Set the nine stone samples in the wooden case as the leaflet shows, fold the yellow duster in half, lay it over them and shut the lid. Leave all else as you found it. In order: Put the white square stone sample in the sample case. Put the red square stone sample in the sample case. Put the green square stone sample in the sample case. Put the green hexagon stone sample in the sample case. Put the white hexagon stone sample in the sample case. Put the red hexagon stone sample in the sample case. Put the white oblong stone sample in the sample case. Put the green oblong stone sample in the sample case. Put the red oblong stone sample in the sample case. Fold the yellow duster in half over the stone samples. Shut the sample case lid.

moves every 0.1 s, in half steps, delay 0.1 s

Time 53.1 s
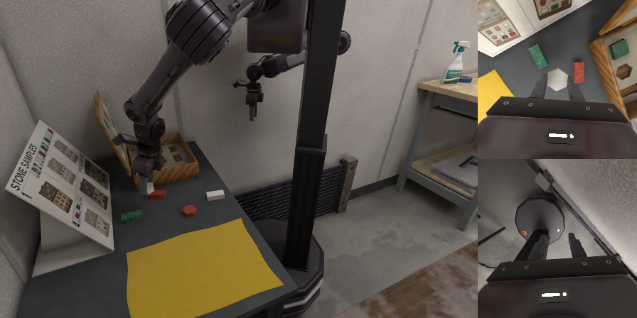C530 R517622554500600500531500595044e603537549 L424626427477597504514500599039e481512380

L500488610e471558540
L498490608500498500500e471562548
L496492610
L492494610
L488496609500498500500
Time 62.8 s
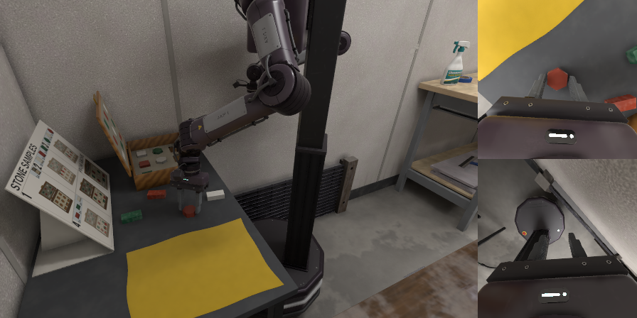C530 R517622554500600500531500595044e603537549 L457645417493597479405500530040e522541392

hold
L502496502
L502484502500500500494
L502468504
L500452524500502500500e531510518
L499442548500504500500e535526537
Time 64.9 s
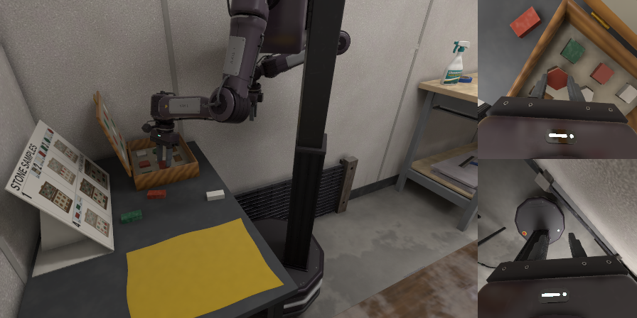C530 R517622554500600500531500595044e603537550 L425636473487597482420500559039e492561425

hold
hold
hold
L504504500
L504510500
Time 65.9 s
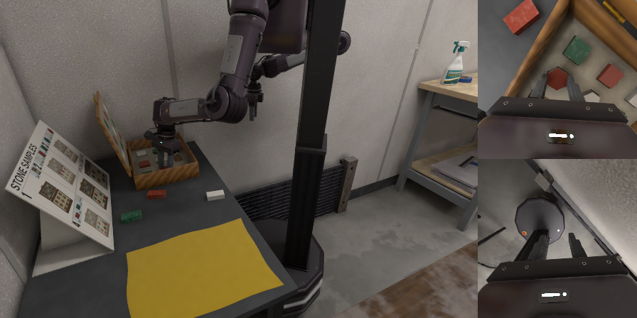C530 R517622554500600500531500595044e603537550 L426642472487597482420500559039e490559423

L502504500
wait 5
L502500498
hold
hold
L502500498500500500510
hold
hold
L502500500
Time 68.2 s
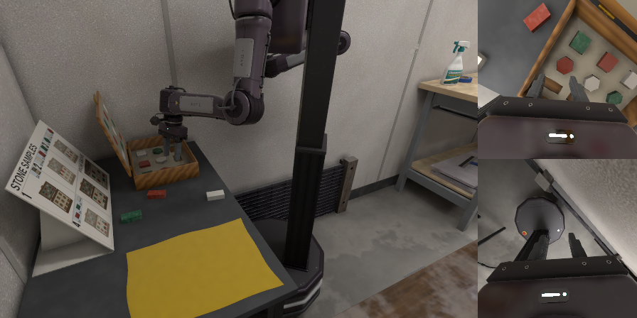C530 R517622554500600500531500595044e603537550 L436628474486597483423500564049e504562424

L606500479500534500500e505460408
L599504463500536500500e478438386
L592508446500536498500e455410374
L583510430500536498500e440384379
L568514415500536498500e433370397
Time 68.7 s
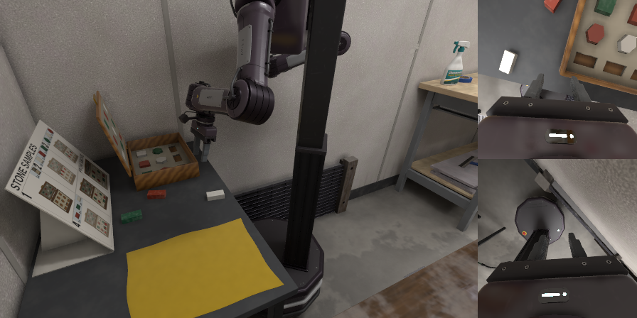C530 R517622554500600500531500595044e603537549 L463627467480597488447500585054e503548398

L553518404500534498500
L537522402500530500500
L522530411500524500500
L513534433500514500500
L509534463500506502500
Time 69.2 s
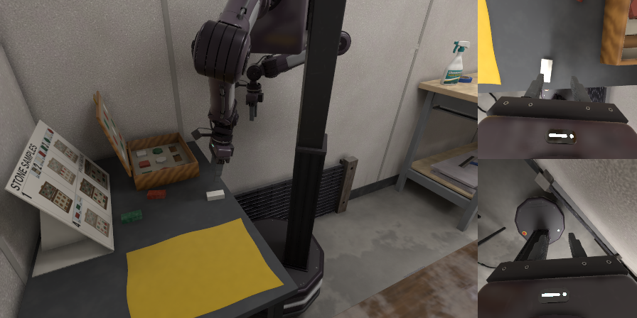C530 R517622554500600500531500595044e603538549 L476632442478597494475500597054e490519379

L505524484
L502510496500500500500
hold
hold
L500498502
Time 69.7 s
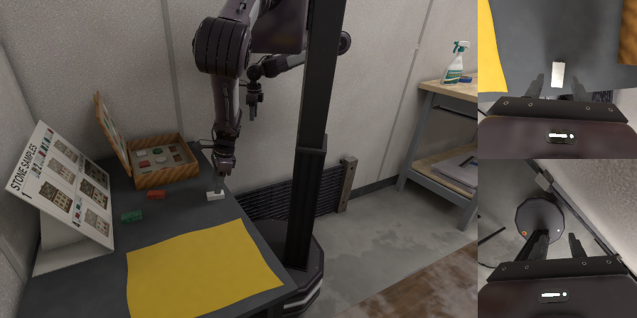C530 R517622554500600500531500595044e603537549 L477638437478597495478500597054e491518379

hold
L500504502
L498514504500502500500
L498524504
L498528502
L500526502
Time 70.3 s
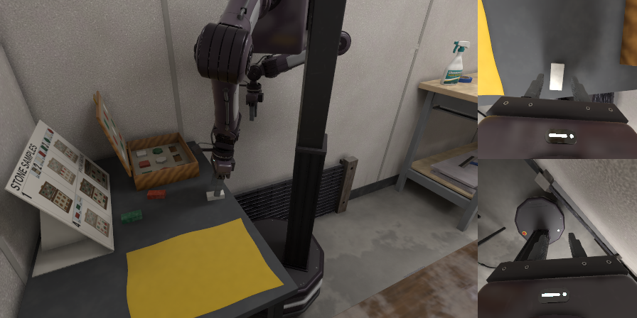C530 R517622554500600500531500595044e603538549 L477642437478597495478500598054e491521379

L502518500
L502510502
L502504500
hold
hold
L502498502500500500468
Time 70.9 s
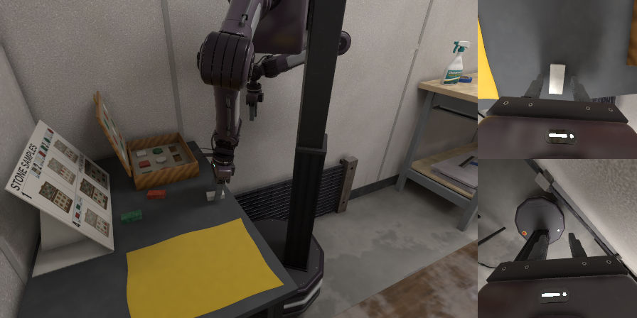C530 R517622554500600500531500595044e603537549 L476645437478597495478500598054e492524381

hold
hold
L500500500
hold
hold
L500492500
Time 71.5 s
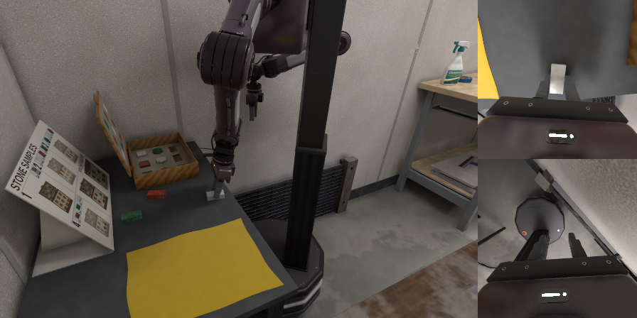C530 R517622554500600500531500595044e603537549 L476645437478597495478500598027e492524381

L500478500500500500494
L495460510500504500500
L484442523500512500500
L474442534500520500500
L469458540500530500500
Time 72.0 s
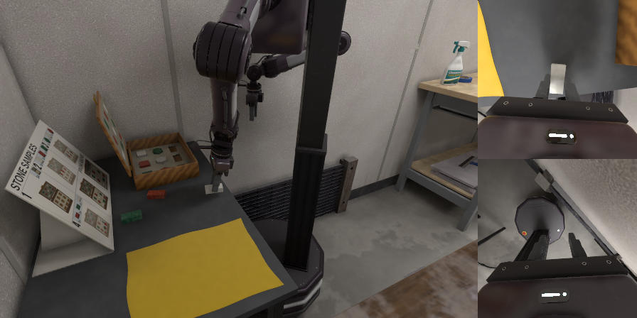C530 R517622554500600500531500595044e603538549 L475637439478597496482500598027e490519379

L471472538500536500500
L474476534500536500500
L474478534500536500500
L473480536500536500500
L473482536500536500500
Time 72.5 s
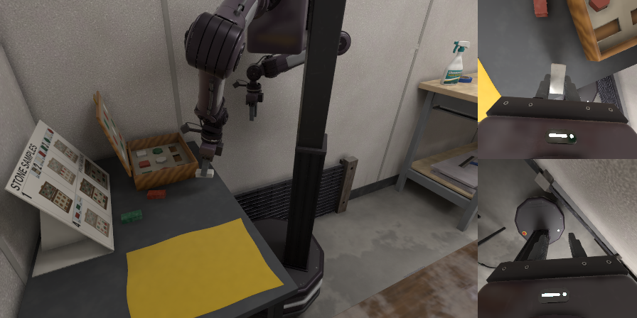C530 R517622554500600500531500595044e603537550 L466629449478597503514500599027e487517379

L473484536500536500500
L473484536500538500500
L471486536500538500500e479512515
L471488536500536500500
L471490536500536500500
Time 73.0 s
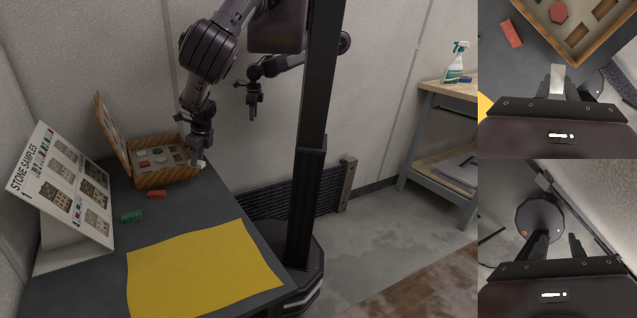C530 R517622554500600500531500595044e603537550 L459625459480597511548500588027e483520382

L473492538500536500500
L473492538500536500500
L471494538500536502500
L471498538500536502500
L469504538500536500500
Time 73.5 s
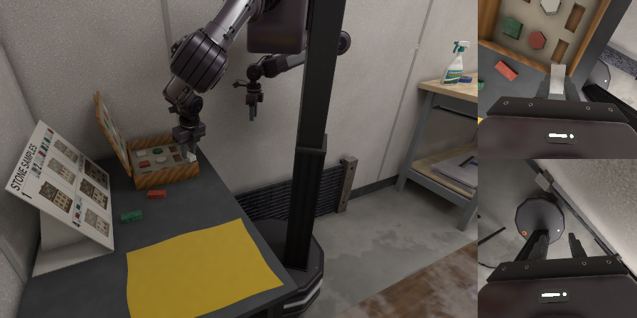C530 R517622554500600500531500595044e603537550 L450623469485597517575500566027e478526388

L467510542500536500500
L471528538500530500500
L480556529500520500500
L491562517500510502500
L498548506500504502500
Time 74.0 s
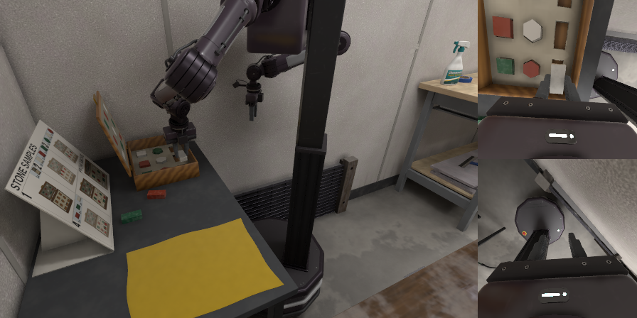C530 R517622554500600500531500595044e603537550 L442630479491597521591499541027e473535398

L502528498
hold
L502500500
hold
hold
hold
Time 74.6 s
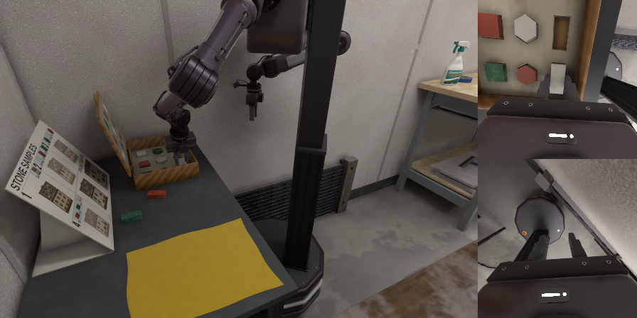C530 R517622554500600500531500595044e603537550 L441638479491597521592500540027e473538400

L502504500
L502510500
L504512500
L504512500
L502512500500502500500
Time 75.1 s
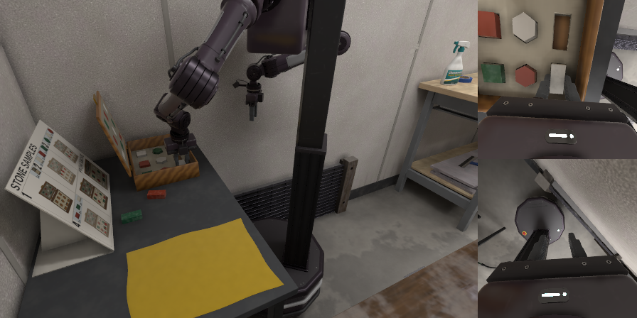C530 R517622554500600500531500595044e603537550 L441640479491597521592500540027e473539401

L502510500
L502506502
L502504502
hold
hold
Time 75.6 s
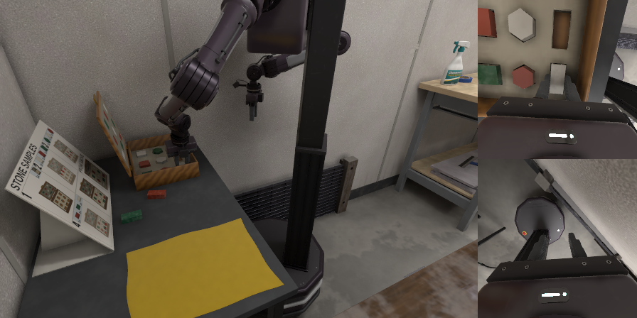C530 R517622554500600500531500595044e603537550 L442643479491597521592500539027e473540402

L502500502500500500510
hold
hold
hold
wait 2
L502496498
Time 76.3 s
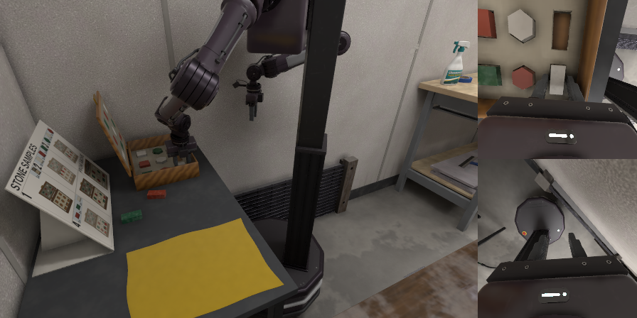C530 R517622554500600500531500595044e603538549 L441643480491597521592500539037e473540402

L502482498
L502466496
L497444488
L488430473e490458469
L476438446496500498500
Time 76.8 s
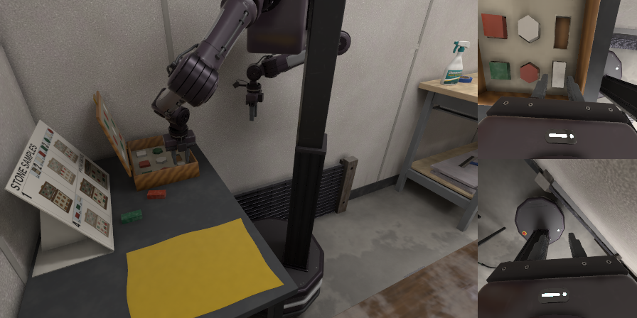C530 R517622554500600500531500595044e603537550 L441633478491597521592500539037e473537399

L466460419494500498540
L461480405492500495540
L459494399490500495540
L457502399488500495540
L459506399488500495536
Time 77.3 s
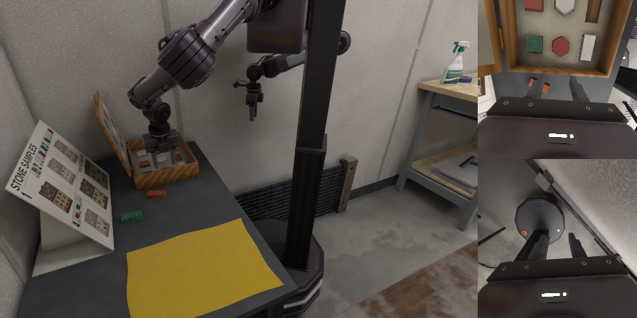C530 R517622554500600500531500595044e603537549 L430626454494599514592500539057e473524390

L457508401490500495500
L457510401488502497500
L459514403488502497500
L461518403490500495500
L464524413492500497500
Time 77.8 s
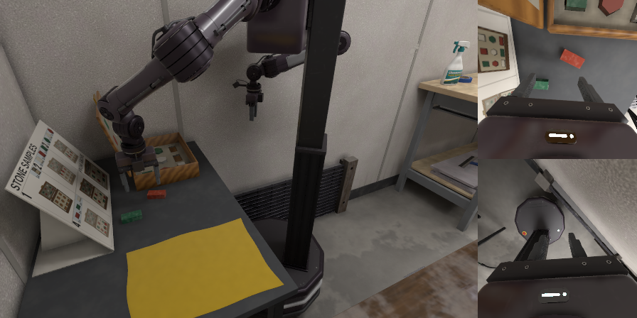C530 R517622554500600500531500595044e603537549 L418630426499600504592500538086e472521388

L471530428492500497500
L481532453
L492528477
L499514492
hold
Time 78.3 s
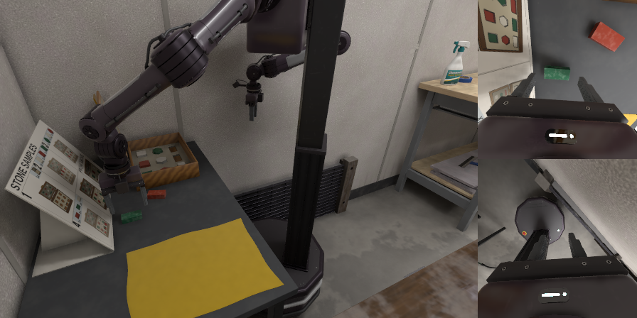C530 R517622554500600500531500595044e603537549 L412638412501600500592499538086e469524393

hold
hold
hold
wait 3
L504508502
L504520502500502502500
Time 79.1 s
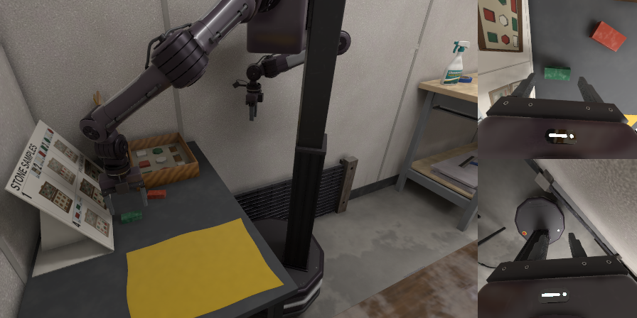C530 R517622554500600500531500595044e603537549 L412638412500600500592500538086e469525393

L504528502
L502528500
L502522500
L502514502
L502506502
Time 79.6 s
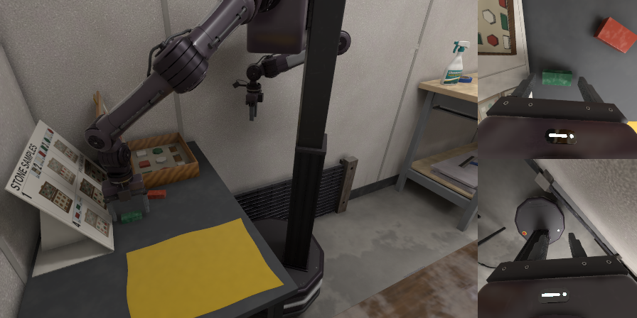C530 R517622554500600500531500595044e603537549 L412645412500600500593500538086e468528396

hold
L502498500
L504498500500500500468
hold
hold
hold
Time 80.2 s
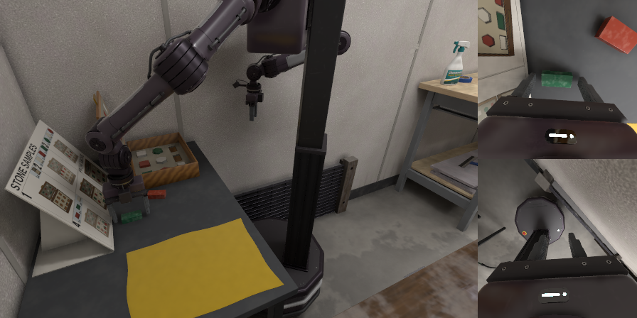C530 R517622554500600500531500595044e603537549 L412646412500600500593500538083e468529397

hold
hold
L502496502
L502482502
L502466504500500500494
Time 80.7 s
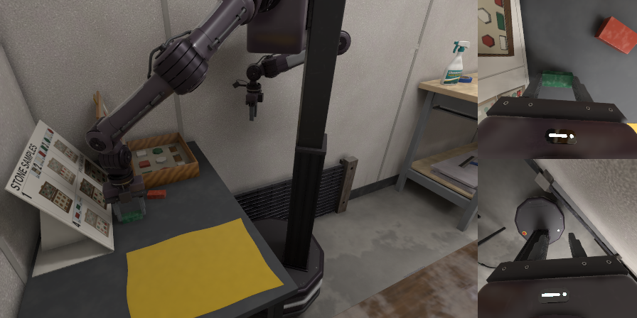C530 R517622554500600500531500595044e603537549 L412646412500600500593500538059e468529396

L507448519500496500500
L511436539500490500500e506466474
L516442559500480500500
L519456574500470500500
L519466574500464500500
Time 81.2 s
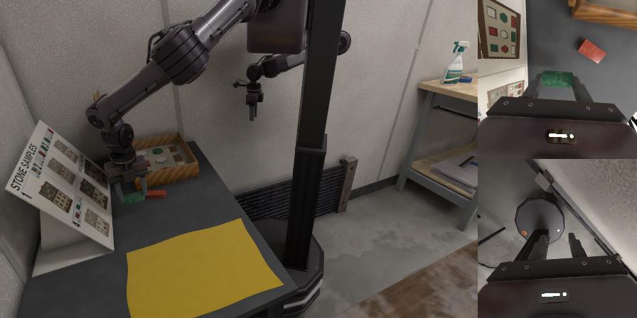C530 R517622554500600500531500595044e603537549 L414632422500600500588500548059e469523391

L515474565500464500500
L516480559500464500500
L516482559500462500500
L518484559500462500500
L516486561500464500500
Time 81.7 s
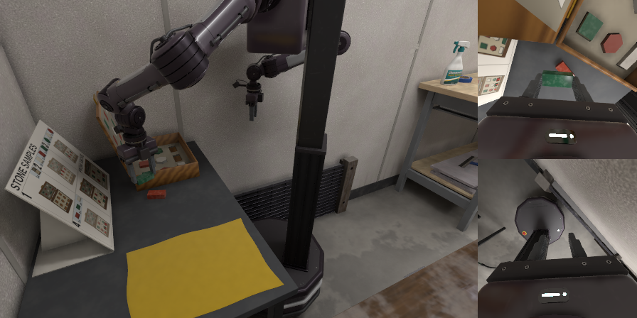C530 R517622554500600500531500595044e603537549 L418626439499600500566501575059e469525393

L516488563500464500500
L516490563500462500500
L516492561500462500500
L518494563502464500500
L518496563502464500500
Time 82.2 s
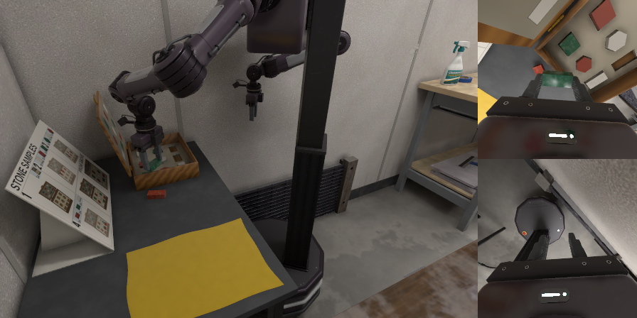C530 R517622554500600500531500595044e603537550 L422624456500600500536500593059e467532400

L516496561500462500500
L516496561500462500500e483518539
L516498563500464500500e477508538
L516498561500464500500e479512541
L516498561500462500500e487518543
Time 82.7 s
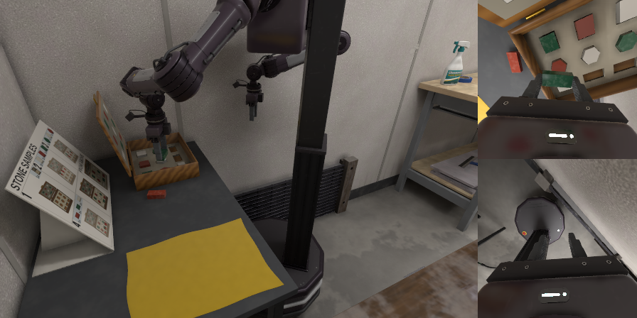C530 R517622554500600500531500595044e603537550 L426623473500600500501500600059e463537410

L518500561500462500500
L517500565500464502500
L519508576500466502500
L520522582500468500500
L517544569500478500500
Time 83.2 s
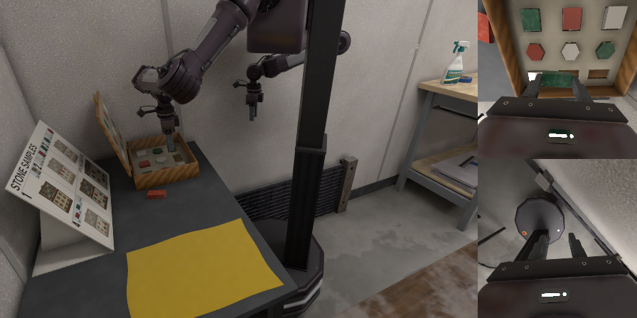C530 R517622554500600500531500595044e603537550 L431625492500600500467500595059e461543424

L513560547500490500500
L508556523
L504540504502500502500
L500518498
L502504496
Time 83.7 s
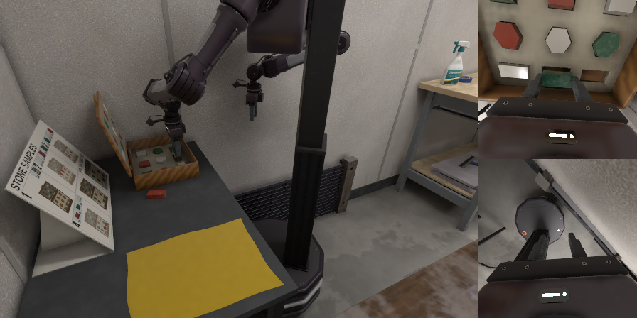C530 R517622554500600500531500595044e603537550 L433638501500600500460500592059e463548435

L502498498
hold
hold
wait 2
L500498498
hold
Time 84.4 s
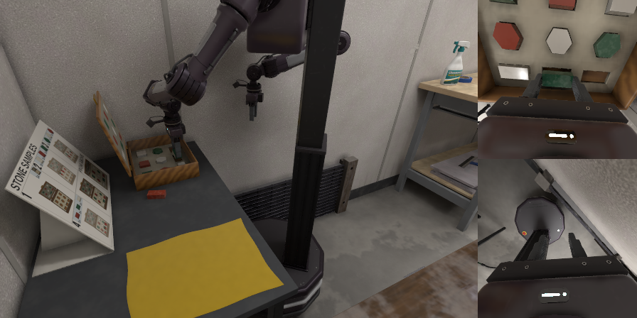C530 R517622554500600500531500595044e603537550 L433638501499600500460500592059e463548434

hold
hold
L502504498
L504510496
L504512496
L502512498
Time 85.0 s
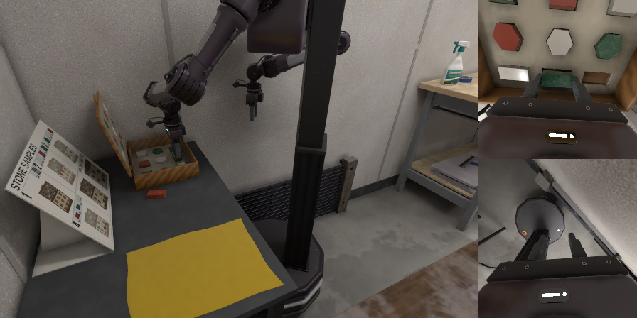C530 R517622554500600500531500595044e603537550 L433640500499600500460500592059e463549434

L502512500
L502510500
L502506500
L502504498
hold
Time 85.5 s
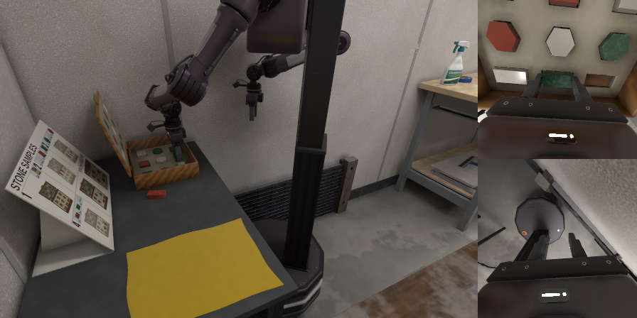C530 R517622554500600500531500595044e603537550 L433643500499600500460500592059e464549435

hold
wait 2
L500500500500500500510
L500500500500500500508
hold
L502500498
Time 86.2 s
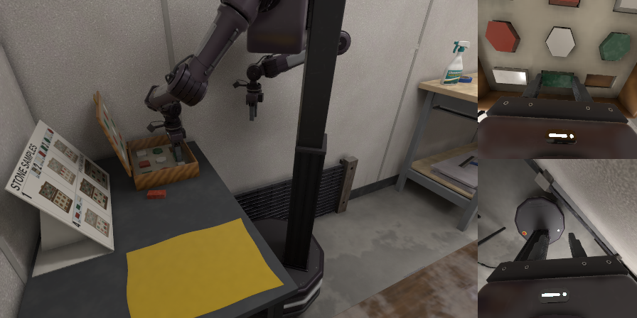C530 R517622554500600500531500595044e603537550 L433643500500600500461500592059e463549435

hold
hold
L502496500
L502482500
L502466498
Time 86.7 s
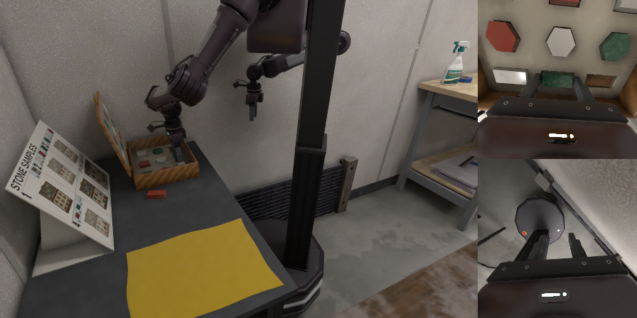C530 R517622554500600500531500595044e603537550 L433643500500600500460500592067e464549435

L502442496
L505424488500502500487
L515432457498506502500
L523454423496510506500
L525478402495514508500
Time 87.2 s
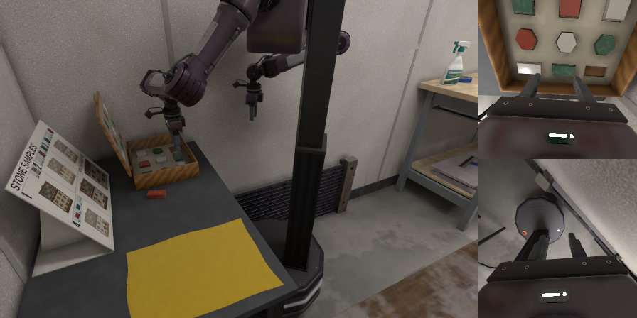C530 R517622555500600500531501595044e603537550 L435627494498600499463500593067e463547428

L520494393497516510500
L508500390497518510500
L496500391497520510500
L483500397497520510500
L473500398497518510500
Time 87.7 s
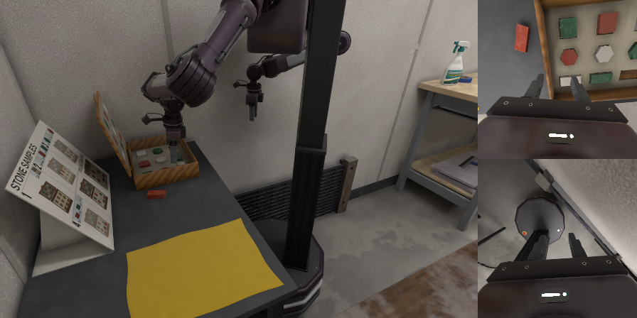C530 R517622554500600500531500595044e603537549 L436626464488599497479500598054e472538402

L463502401499518512500
L456508409499518512500
L461530431499516508500
L471550456500512506500
L487552479
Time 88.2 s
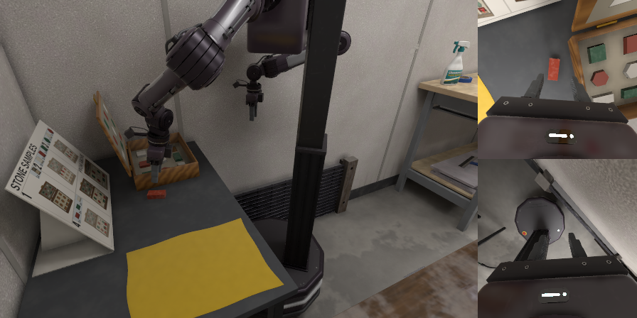C530 R517622554500600500531500595044e603537549 L426630441479598499495500600054e477524387

L498538496e497514510
L504518502500500502500
hold
hold
L502498500
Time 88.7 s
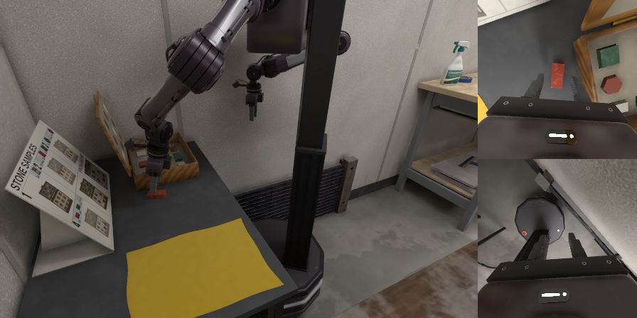C530 R517622554500600500531500595044e603537549 L425638439478598499497500600054e477526388

L502500500
L502508502
L502520504
L502526504
L502528502
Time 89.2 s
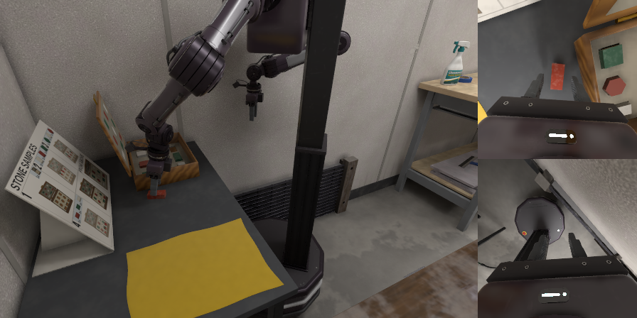C530 R517622554500600500531500595044e603537549 L425641440478598499497500600054e477528389

L502522502
L502514500
L502506500
L502502500
hold
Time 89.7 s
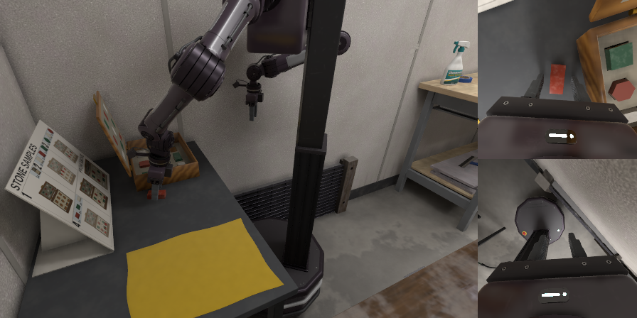C530 R517622554500600500531500595044e603537549 L425646440478598499497500600054e477531391

L502498500500500502468
hold
hold
hold
L502498502
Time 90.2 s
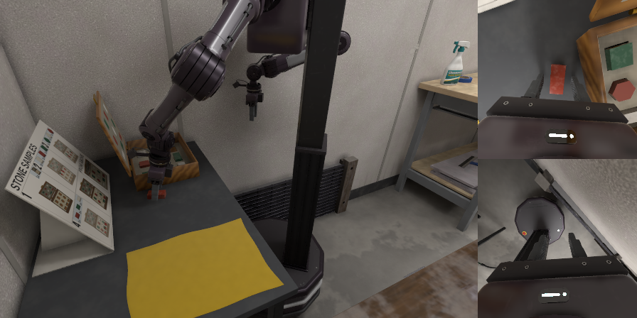C530 R517622554500600500531500595044e603537550 L425646440477597499497500600051e477531391

hold
hold
hold
L502496502
L502484500500500500494
L502466500
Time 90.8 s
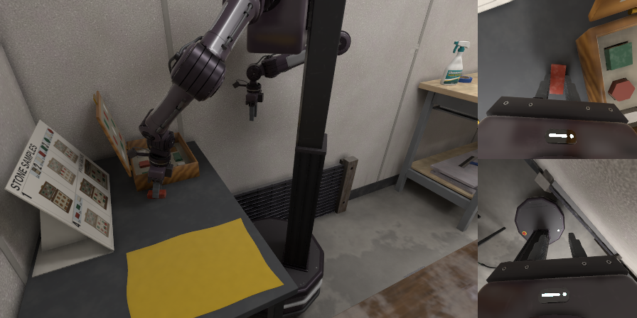C530 R517622554500600500531500595044e603537550 L425645440477597499497500600027e477531391

L504444502500504500500
L508426507500508500500
L520420526500514500500
L537428549498524500500
L546452563498530500500
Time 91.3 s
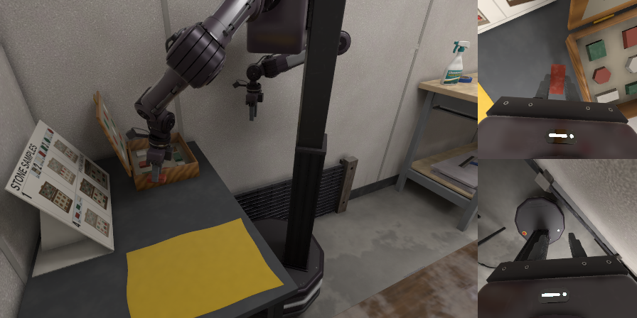C530 R517622554500600500531500595044e603537549 L428628443477597501505500600027e478523386

L545476571500534500500
L543492577500536500500e487522519
L538498581500536500500
L532498582500536500500
L526498584500536500500
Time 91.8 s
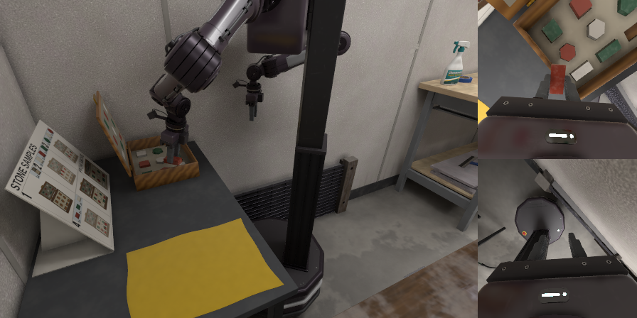C530 R517622554500600500531500595044e603538549 L439624464479597508537501593027e475526389

L518500585500536500500
L510500587500536500500
L500498586500534500500
L492498586500534500500
L484498585500536500500e463522568
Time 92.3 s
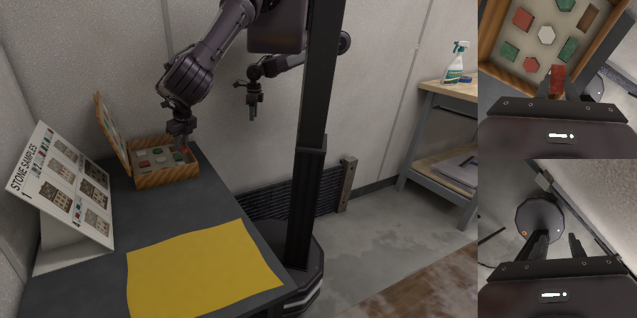C530 R517622554500600500531500595044e603537550 L441624487483597514566501575027e470537402

L476498583500536500500
L468498580500536500500
L464500580500534500500
L454508579500530500500
L449522575502524500500
